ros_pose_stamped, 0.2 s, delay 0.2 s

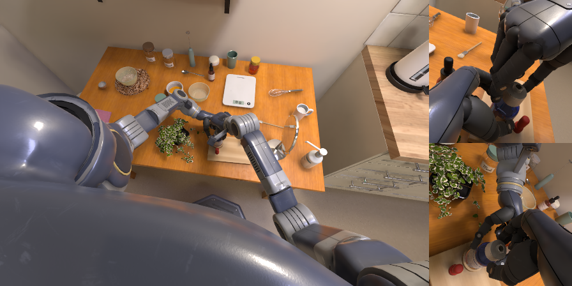R 412 138 120, -1 -1 -100, 57 82 -1, 26, tips 15 18 124, 15 75 126, 6 43 74, -10 40 66, -21 39 60. L 414 141 75, -60 -57 -56, -69 73 0, 38, tips 15 -19 124, 23 -71 125, 6 -72 125, -10 -43 56, -22 -42 50. Base. Head 22 66. Camera 88 24 783, 38 15 -91, 38 -93 0
right_pose: {position: {x: 0.4122, y: 0.1385, z: 0.1199}, orientation: {x: -0.298, y: -0.955, z: 0.004, w: 0.002}}
right_gripper: {position: 0.0260}
right_thumb: {thumb_x: 0.0148, thumb_y: 0.0184, thumb_z: 0.1240}
right_index: {index_x: 0.0149, index_y: 0.0753, index_z: 0.1256}
right_middle: {middle_x: 0.0063, middle_y: 0.0435, middle_z: 0.0739}
right_ring: {ring_x: -0.0095, ring_y: 0.0399, ring_z: 0.0660}
right_little: {little_x: -0.0211, little_y: 0.0386, little_z: 0.0597}
left_pose: {position: {x: 0.4138, y: 0.1407, z: 0.0746}, orientation: {x: 0.326, y: -0.821, z: 0.175, w: 0.435}}
left_gripper: {position: 0.0376}
left_thumb: {thumb_x: 0.0149, thumb_y: -0.0188, thumb_z: 0.1243}
left_index: {index_x: 0.0235, index_y: -0.0710, index_z: 0.1252}
left_middle: {middle_x: 0.0060, middle_y: -0.0717, middle_z: 0.1251}
left_ring: {ring_x: -0.0103, ring_y: -0.0430, ring_z: 0.0562}
left_little: {little_x: -0.0220, little_y: -0.0418, little_z: 0.0505}
base: {forward: 0.0000, left: 0.0000, turn_left: 0.000}
head: {pan: 0.387, tilt: 1.150}

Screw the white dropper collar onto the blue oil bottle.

right_pose: {position: {x: 0.4126, y: 0.1407, z: 0.1202}, orientation: {x: 0.065, y: -0.998, z: 0.002, w: 0.001}}
right_gripper: {position: 0.0257}
right_thumb: {thumb_x: 0.0149, thumb_y: 0.0180, thumb_z: 0.1240}
right_index: {index_x: 0.0149, index_y: 0.0757, index_z: 0.1256}
right_middle: {middle_x: 0.0063, middle_y: 0.0435, middle_z: 0.0734}
right_ring: {ring_x: -0.0095, ring_y: 0.0403, ring_z: 0.0661}
right_little: {little_x: -0.0213, little_y: 0.0391, little_z: 0.0594}
left_pose: {position: {x: 0.4138, y: 0.1407, z: 0.0746}, orientation: {x: 0.326, y: -0.821, z: 0.175, w: 0.436}}
left_gripper: {position: 0.0226}
left_thumb: {thumb_x: 0.0177, thumb_y: -0.0490, thumb_z: 0.1160}
left_index: {index_x: 0.0219, index_y: -0.0563, index_z: 0.1214}
left_middle: {middle_x: 0.0061, middle_y: -0.0572, middle_z: 0.1202}
left_ring: {ring_x: -0.0107, ring_y: -0.0424, ring_z: 0.0559}
left_little: {little_x: -0.0216, little_y: -0.0418, little_z: 0.0503}
base: {forward: 0.0001, left: -0.0001, turn_left: 0.000}
head: {pan: 0.386, tilt: 1.149}
